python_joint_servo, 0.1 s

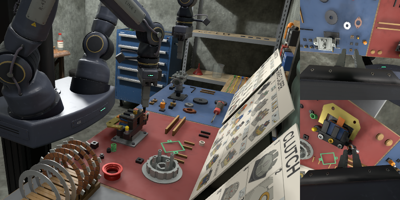R joints -33 38 7 106 -25 53 -157, 367 22 108, 0 0 -100, -57 82 0, 12. L joints 17 4 8 103 -22 71 -1, 379 333 223, 0 0 -100, 0 -100 0, 21. Torso joints 531. Base. Camera 687 -714 411, -36 87 -34, 91 40 8
right.servo_j([-0.582, 0.656, 0.122, 1.853, -0.441, 0.917, -2.739])
right.gripper.move(0.012)
left.servo_j([0.293, 0.065, 0.148, 1.800, -0.376, 1.245, -0.026])
left.gripper.move(0.021)
torso.move(0.531)
base.move(0.000, 0.000, 0.000)

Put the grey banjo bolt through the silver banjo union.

right.servo_j([-0.580, 0.664, 0.119, 1.854, -0.445, 0.907, -2.737])
right.gripper.move(0.007)
